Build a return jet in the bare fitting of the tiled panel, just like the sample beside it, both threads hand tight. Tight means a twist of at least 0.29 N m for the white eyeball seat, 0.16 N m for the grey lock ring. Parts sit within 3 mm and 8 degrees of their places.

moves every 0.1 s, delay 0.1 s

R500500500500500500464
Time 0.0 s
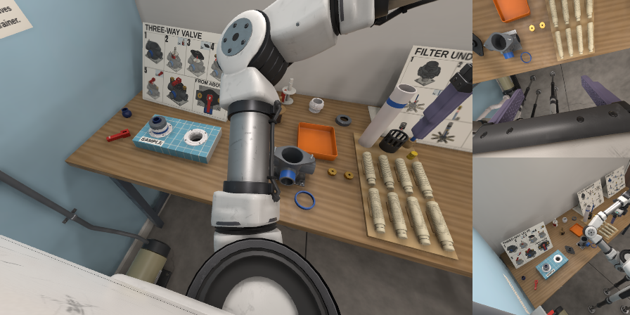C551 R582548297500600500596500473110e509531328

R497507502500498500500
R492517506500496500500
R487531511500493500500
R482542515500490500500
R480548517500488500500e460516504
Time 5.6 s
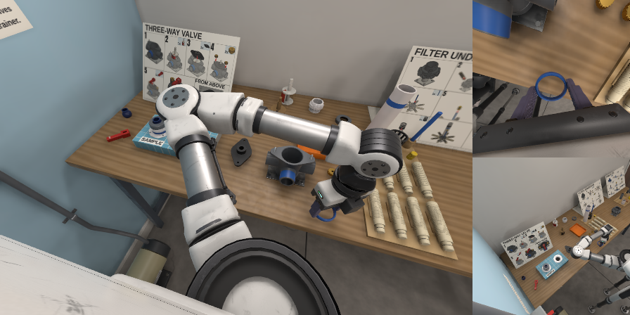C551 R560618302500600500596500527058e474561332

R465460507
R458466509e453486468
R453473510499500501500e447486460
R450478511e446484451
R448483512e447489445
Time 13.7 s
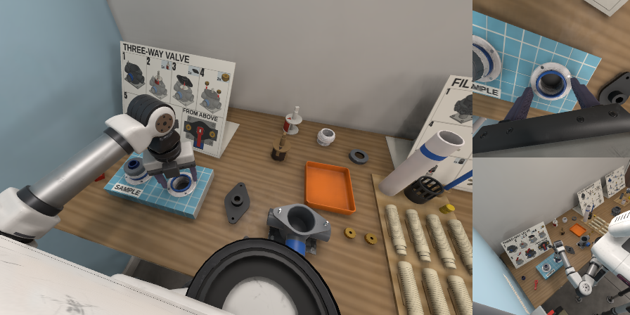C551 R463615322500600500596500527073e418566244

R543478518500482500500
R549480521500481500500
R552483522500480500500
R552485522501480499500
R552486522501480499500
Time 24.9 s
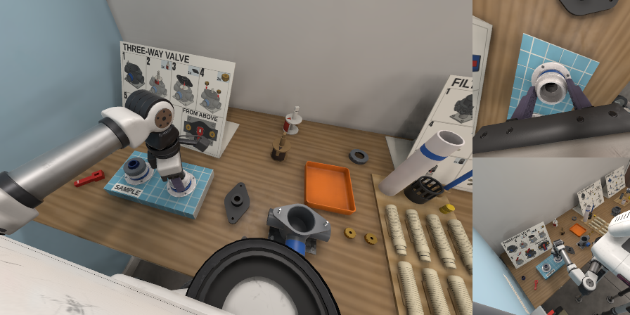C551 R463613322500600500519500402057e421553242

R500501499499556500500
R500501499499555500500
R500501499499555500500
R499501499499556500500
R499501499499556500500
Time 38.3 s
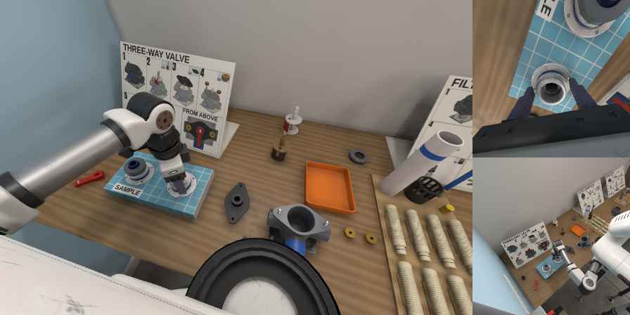C551 R463614322500600500453500588066e421551242

R500500500500441500500e501496500
R500499501501442500500
R500500500501442500500e501498499
R500500500500442500500e499501499
R500500500500442500500e500500500
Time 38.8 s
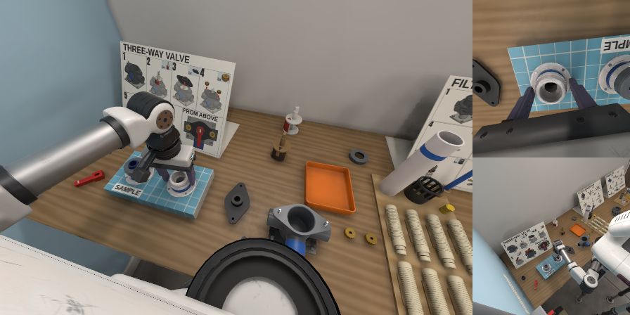C551 R463614322500600500400500505066e423546242

R500500500501442500500e499504500
R500500500501441501500e500500500
R500500500500441500500e501497500
R500500500500442500500e500501501
R500500500500442500500
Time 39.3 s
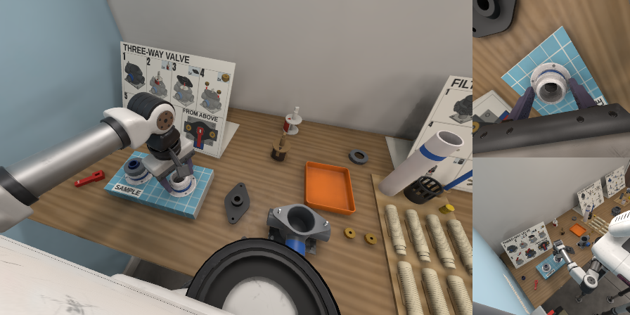C551 R463614322500600500444500417066e423546242

R500500500501442500500e498506499
R500500500500441500500e499502500
R500500500500442500500
R500500500500446501500e503490500
R500500500500464500500
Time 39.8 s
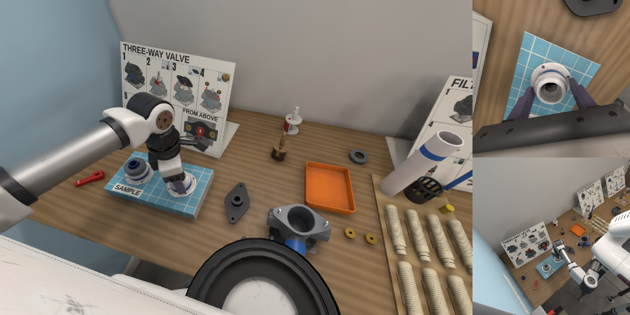C551 R463614322500600500542500409066e423545242

hold
hold
hold
R500500500500501500481
hold
R500500500500502500500
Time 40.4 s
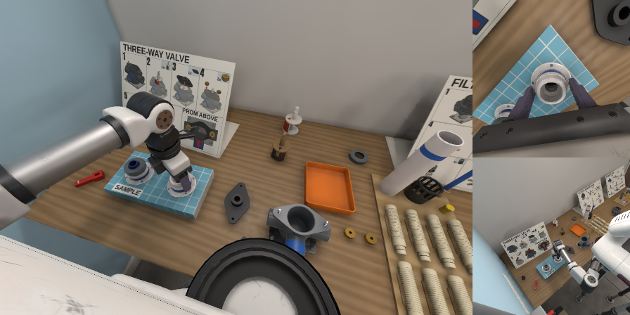C551 R463614322500600500568500427066e423544242

hold
R500500500500502500500
R500500500500505500500
R500500500500522500500
R500500500500541500500
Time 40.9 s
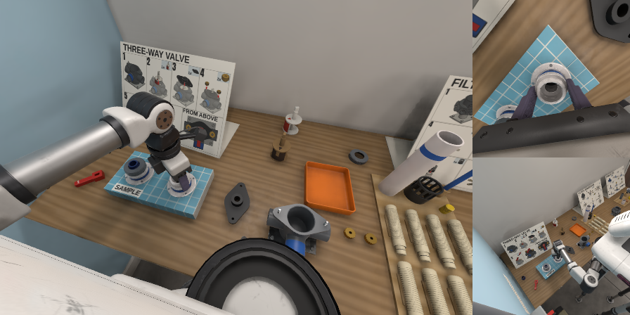C551 R463614322500600500565500424056e423545242

R500500500500553500500
R500500500500557500500e493522501
R500500499500558500500
R500500499500558500500
R500500499499558500500
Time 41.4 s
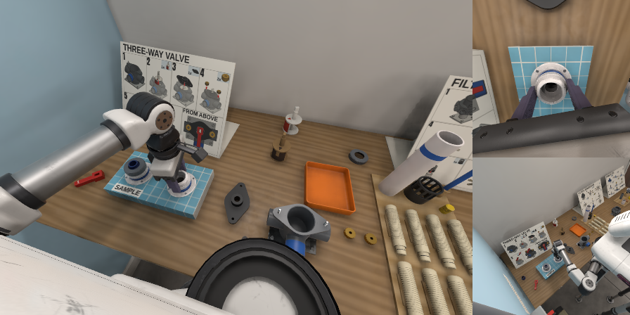C551 R463614322500600500494500400056e420554242

R500500499499558500500
R500500499499558500500
R500500499499559500500
R500500499499559500500
R499501499499558500500
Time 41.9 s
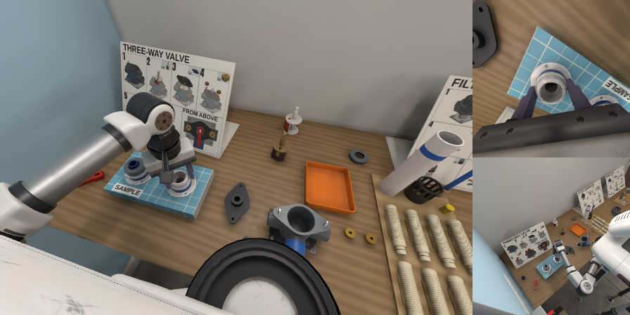C551 R463614322500600500407500463056e418562243

R499501499499558500500
R499500499499558500500e500503502
R500500499499558501500e500496500
R500500499500558501500
R499500499499559500500
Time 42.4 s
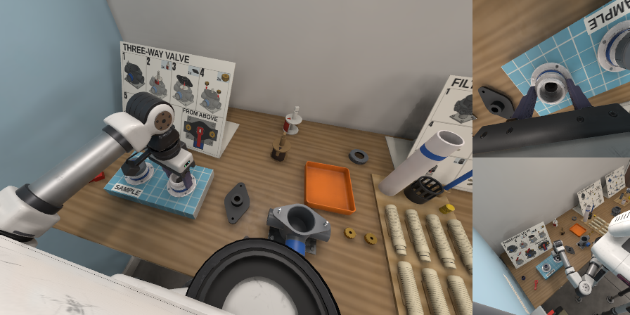C551 R463614322500600500414500552056e418566244

R499500499499559500500e500499500
R499500499499558500500e501491499
R500500499499558500500
R500500499499558500500
R500500499499559500500e500495499
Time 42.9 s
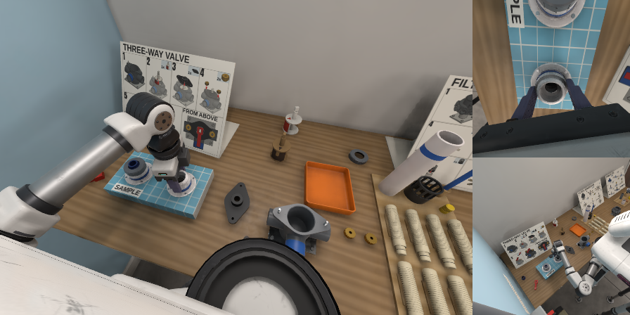C551 R463614322500600500510500600056e418567245

R499500499499559500500e501489498
R499501499499558500500
R499501499499558500500
R500500499499558501500e500497501
R500500499499558501500e500492499
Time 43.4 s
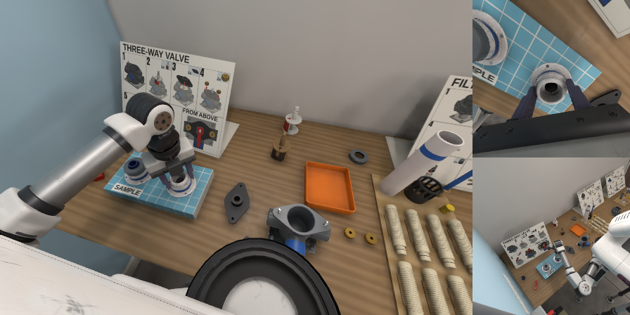C551 R463615322500600500590499543056e418568245

R499501499499555501500
R499500499499536501500
hold
R499500499500502501500
hold
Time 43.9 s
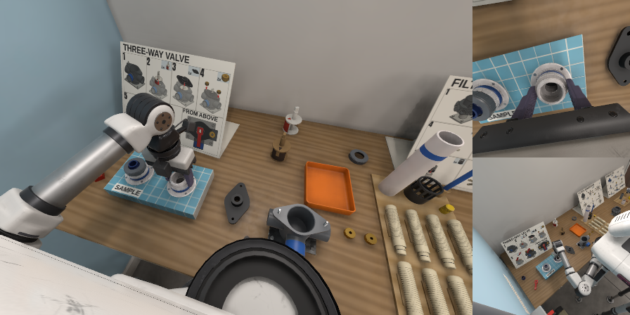C551 R463615322500600500596500472056e418569245

R500500500500500500500
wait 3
R500500499500499500514
R499500499499498501510
hold
R499500499500498501500
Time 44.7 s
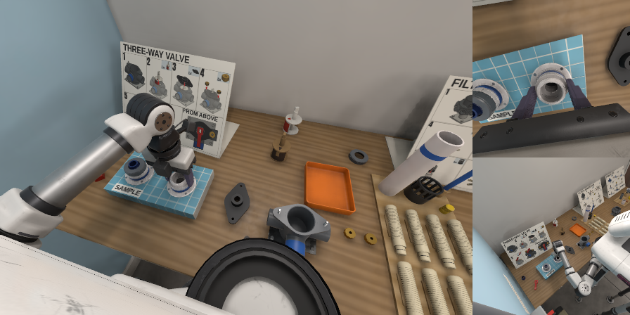C551 R463615322500600500596500472056e418569245

R500500500500498500500
R500500500500495500500
R500500500500478500500
R500500500500459500500
R500500500500447500500
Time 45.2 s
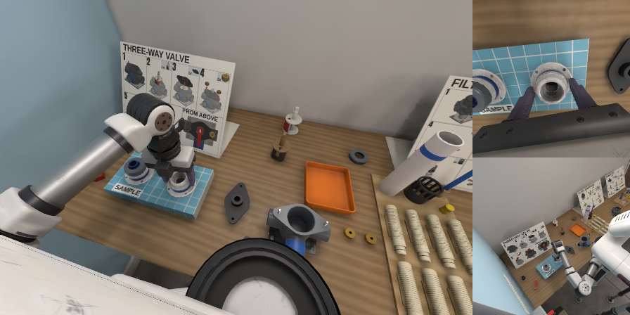C551 R463615322500600500600500494066e418568245

R500500500500443500500
R500500500501442500500
R500500500501442500500
R500500500500442500500
R500500500500442500500
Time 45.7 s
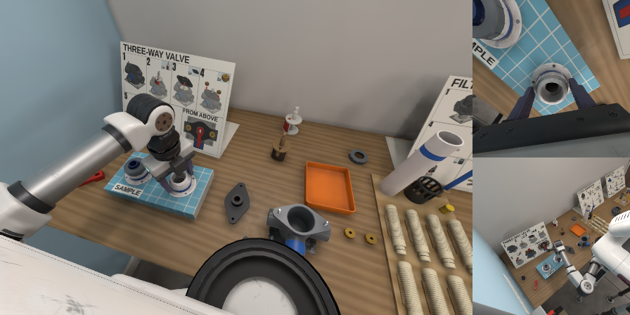C551 R463615322500600500559500581066e419560243

R500500500500442500500
R500500500501441500500
R500500500501441500500
R501500500500442500500
R501500500500442500500
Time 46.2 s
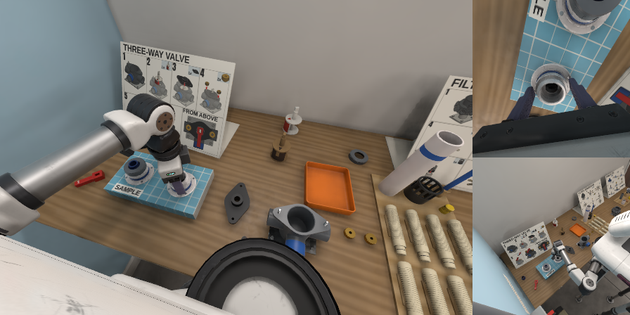C551 R463615322500600500461500592066e421552242

R500499501501442500500e506483499
R500500500501442500500e501498499
R500500500500442500500
R500500500500442500500e498505500
R499500500500442500500e499502499
